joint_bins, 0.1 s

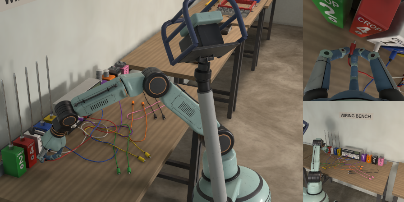R joints -38 29 72 -31 51 147, 576 348 50, 45 -1 -90, -8 -100 -3, 5, tips 0 -18 145, 6 4 145, -3 5 141. Torso joints 80. Base. Camera -301 1491 1005, 32 -84 -45, -93 -37 3

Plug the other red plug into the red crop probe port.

128 128 128 128 128 128 21 128 128 128 128 128 128 128 128 128 128 128 128 128
